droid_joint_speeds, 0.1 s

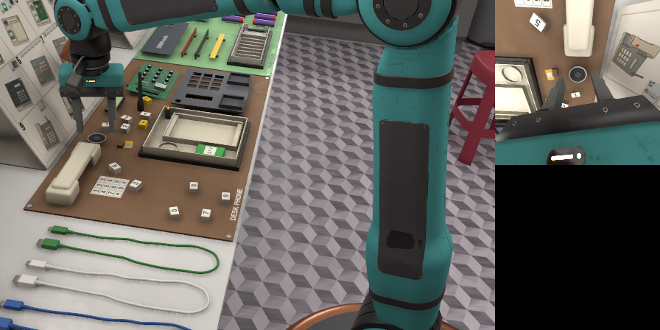R joints 0 6 105 0 69 55, 700 -1 40, -1 0 -100, 82 57 -1, 49. Camera 49 745 635, 33 -75 -57, -89 -45 8

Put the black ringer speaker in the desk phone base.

[0.00, 0.02, 0.03, 0.00, -0.05, 0.00, 0.55]
